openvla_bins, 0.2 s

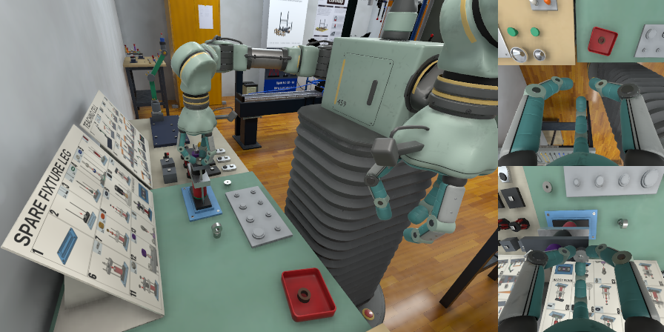R -134 -22 648, -7 82 57, -18 56 -81, 18, tips 0 -17 146, 15 8 145, -15 8 146. L 209 70 317, -3 86 51, -79 -34 51, 29, tips 0 23 146, 20 -11 146, -20 -11 146. Base. Camera 505, 4 -86 -51

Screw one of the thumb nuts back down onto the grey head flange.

128 127 127 128 110 115 7 128 121 131 138 132 134 119 132 132 128 128 128 128 128 128 52 128 128 128 128 128 128 128 128 128 128 128 128
